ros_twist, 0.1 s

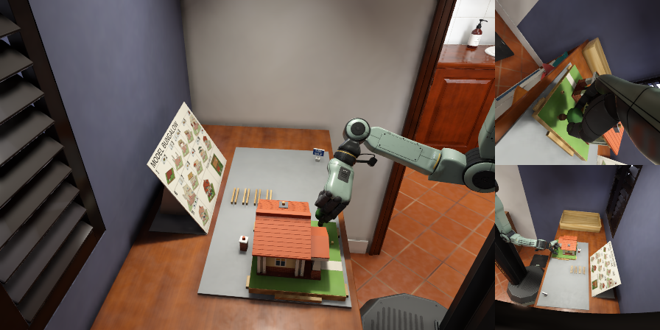R 464 109 95, 42 12 -90, -22 98 2, 18, tips 20 30 148, 21 79 150, 8 54 76, -13 52 68. Base. Camera 419 915 809, 27 -78 -57, -95 -32 -1

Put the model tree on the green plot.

twist: {linear: {x: 0.001, y: -0.004, z: -0.024}, angular: {x: 0.00, y: 0.00, z: 0.00}}
gripper: {position: 0.003}
thumb: {thumb_x: 0.000, thumb_y: 0.000, thumb_z: 0.000}
index: {index_x: 0.000, index_y: 0.000, index_z: 0.000}
middle: {middle_x: 0.000, middle_y: 0.000, middle_z: 0.000}
ring: {ring_x: 0.000, ring_y: 0.000, ring_z: 0.000}
cmd_vel: {linear: {x: 0.000, y: 0.000}, angular: {z: 0.00}}
